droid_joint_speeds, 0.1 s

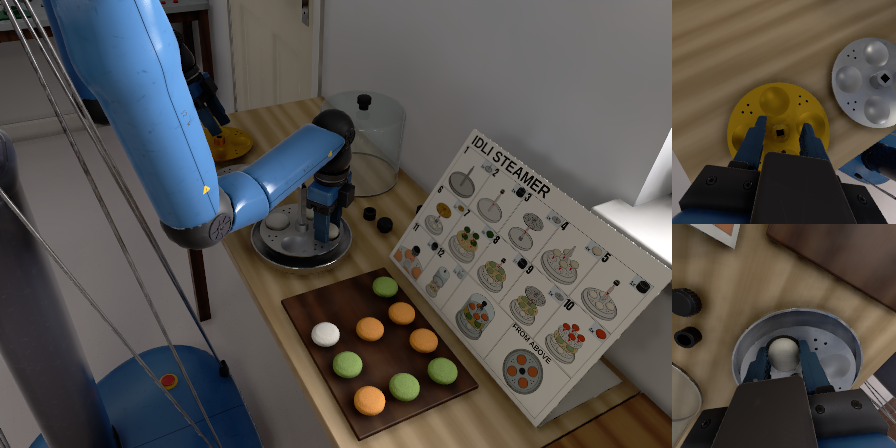R joints -27 6 90 0 -96 82, 429 -40 48, 0 0 -100, -82 -57 0, 40. L joints 55 -3 97 30 -96 -92, 359 421 63, 38 -32 -87, -64 -77 0, 46. Torso joints 731. Base. Camera 16 -785 744, 39 68 -63, 88 -47 5

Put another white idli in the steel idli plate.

[0.00, 0.01, -0.04, 0.00, 0.03, 0.00, 0.40, 0.00, 0.00, -0.01, 0.00, 0.00, 0.00, 0.51, 0.000, 0.000, 0.000, 0.00]
